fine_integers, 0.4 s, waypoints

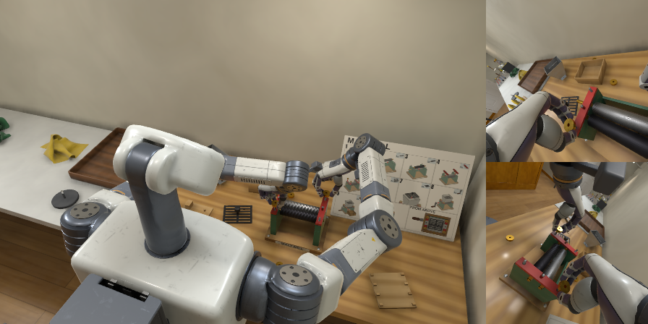R 656 -187 893, -1 0 -100, -11 99 0, 18, tips 16 30 124, 24 62 126, 7 62 125, -10 43 56, -22 42 51. L 552 -41 893, -1 0 -100, -55 -84 1, 18, tips 15 -29 124, 23 -62 125, 6 -62 126, -11 -43 56, -22 -42 51. Base. Camera -289 -301 1780, 71 31 -63, 38 -92 -3
65581,-18713,89329,1740,-31292,-30,1753,1596,2951,12443,2402,6190,12585,655,6220,12472,-1017,4268,5575,-2181,4168,5125,55159,-4080,89275,30039,-8975,-104,1766,1477,-2929,12449,2313,-6232,12493,626,-6156,12599,-1053,-4315,5568,-2221,-4223,5105,0,0,0

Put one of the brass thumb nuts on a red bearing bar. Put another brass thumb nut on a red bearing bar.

65584,-18741,88249,1732,-31173,-57,257,1716,4524,11992,2253,5276,12291,631,5641,12236,-1030,4296,5534,-2123,4123,5170,55172,-3929,88462,30052,-8989,-629,258,1563,-4373,12052,2239,-5724,12341,573,-5255,12198,-1072,-4340,5540,-2164,-4177,5122,-5,8,-2
